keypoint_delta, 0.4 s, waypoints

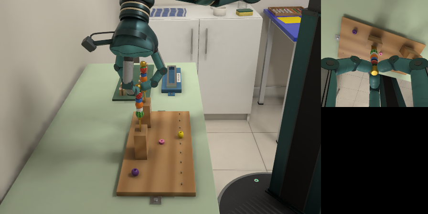R -59 318 633, 0 100 0, 24 0 97, 11, tips 0 -14 136, 12 7 136, -12 7 136. Base. Camera 504, -1 49 87, 100 3 0

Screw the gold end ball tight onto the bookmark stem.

R501499499491500517507500481t500502499i497498497m503497497 B499500500
